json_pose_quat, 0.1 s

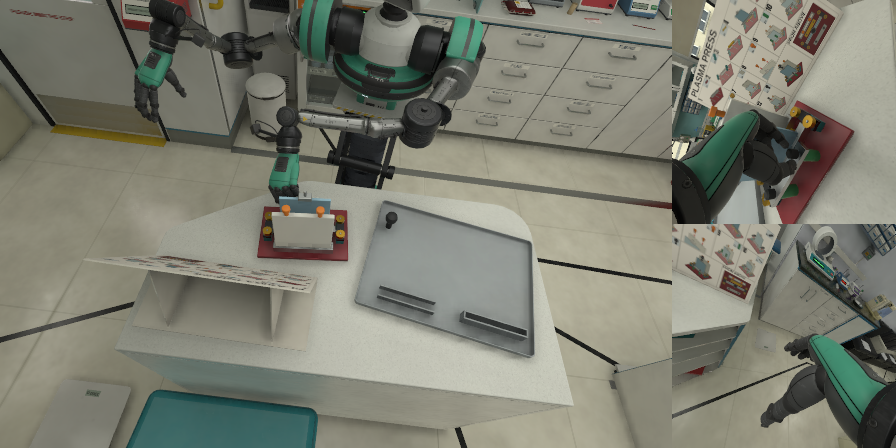R 399 -521 221, -1 0 -100, 98 -20 -1, 96, tips 15 -12 123, 21 106 124, 4 106 125, -13 107 122, -28 104 102. L 508 -141 93, 6 30 -95, -100 9 -3, 11, tips 15 -27 124, 16 -62 125, 7 -45 64, -10 -43 57, -22 -41 51. Base. Camera 1054 84 868, -55 -9 -83, -27 96 8
{"right": {"position": [0.399, -0.521, 0.221], "rotation": [0.002, -0.774, -0.633, 0.005], "gripper": 0.096, "thumb": [0.015, -0.012, 0.123], "index": [0.021, 0.106, 0.124], "middle": [0.004, 0.106, 0.125], "ring": [-0.013, 0.107, 0.122], "little": [-0.028, 0.104, 0.102]}, "left": {"position": [0.508, -0.141, 0.093], "rotation": [0.126, -0.669, 0.727, 0.093], "gripper": 0.011, "thumb": [0.015, -0.027, 0.124], "index": [0.016, -0.062, 0.125], "middle": [0.007, -0.045, 0.064], "ring": [-0.010, -0.043, 0.057], "little": [-0.022, -0.041, 0.051]}, "base": [0.000, 0.000, 0.000]}

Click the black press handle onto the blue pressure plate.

{"right": {"position": [0.399, -0.521, 0.222]}, "left": {"position": [0.508, -0.139, 0.107], "gripper": 0.015, "thumb": [0.015, -0.024, 0.124], "index": [0.015, -0.068, 0.125], "middle": [0.007, -0.043, 0.069], "ring": [-0.010, -0.043, 0.060], "little": [-0.022, -0.039, 0.056]}}
